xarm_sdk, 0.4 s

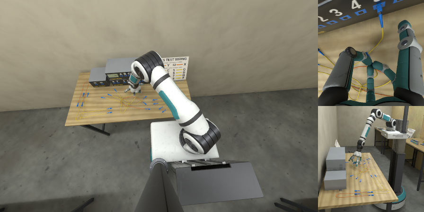R 595 370 51, 29 13 -95, -87 -38 -32, 8, tips 0 -10 130, 94 -30 143, 8 9 132, -9 10 131, -95 -31 142. Base. Camera 3 185 950, 41 -3 -91, -8 -100 0
arm.set_servo_cartesian([594.7, 370.5, 50.8, -161.6, 0.2, -66.3])
arm.set_gripper_position(41)
arm.move_thumb(0.0, -10.4, 129.6)
arm.move_index(93.9, -30.4, 143.2)
arm.move_middle(8.0, 8.8, 131.7)
arm.move_ring(-9.1, 9.6, 131.3)
arm.move_little(-95.2, -31.0, 142.5)
base.move(0.0, 0.0, 0.0)

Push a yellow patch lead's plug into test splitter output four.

arm.set_servo_cartesian([594.3, 370.3, 53.2, -161.9, 0.2, -66.3])
arm.set_gripper_position(44)
arm.move_thumb(0.0, -11.9, 131.1)
arm.move_index(98.5, -31.8, 140.0)
arm.move_middle(7.0, 8.8, 131.7)
arm.move_ring(-7.1, 10.1, 130.8)
arm.move_little(-98.5, -32.0, 139.8)
